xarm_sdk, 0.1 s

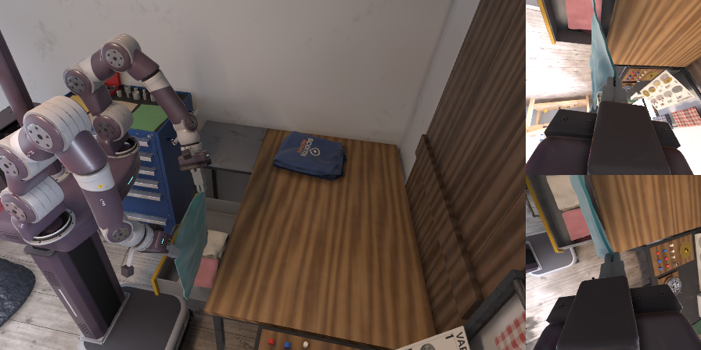R 377 -132 1065, 37 39 -84, 93 -11 36, 3. L 381 117 1100, 31 -41 -86, 95 11 29, 3. Base. Camera 720 -683 1865, -12 76 -64, 98 19 3
right.set_servo_cartesian([376.5, -131.5, 1065.3, 156.9, -23.6, 92.8])
right.set_gripper_position(26)
left.set_servo_cartesian([380.6, 116.9, 1100.2, 161.1, 25.0, 88.5])
left.set_gripper_position(25)
base.move(0.0, 0.0, 0.0)

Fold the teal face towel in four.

right.set_servo_cartesian([378.7, -146.1, 1082.5, 157.2, -17.2, 94.5])
right.set_gripper_position(0)
left.set_servo_cartesian([379.1, 110.3, 1092.2, 156.9, 27.8, 80.9])
left.set_gripper_position(17)
base.move(0.1, 0.0, 0.0)
